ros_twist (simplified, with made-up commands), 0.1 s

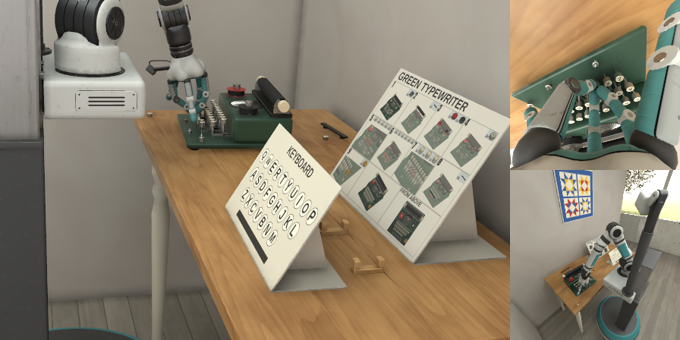R 351 305 64, 26 2 -97, 96 11 26, 4, tips 0 -10 147, 113 -37 129, 7 7 146, -7 7 146, -111 -36 131. Base. Camera -42 -1616 580, 27 91 -33, 96 -26 7

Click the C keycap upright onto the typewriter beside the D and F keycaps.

twist: {linear: {x: 0.010, y: -0.040, z: 0.038}, angular: {x: 0.06, y: -0.05, z: -0.70}}
gripper: {position: 0.005}
thumb: {thumb_x: 0.000, thumb_y: 0.000, thumb_z: 0.000}
index: {index_x: 0.000, index_y: 0.000, index_z: 0.000}
middle: {middle_x: 0.012, middle_y: -0.009, middle_z: -0.005}
ring: {ring_x: 0.000, ring_y: 0.000, ring_z: 0.000}
little: {little_x: 0.000, little_y: 0.000, little_z: 0.000}
cmd_vel: {linear: {x: 0.000, y: 0.000}, angular: {z: 0.00}}
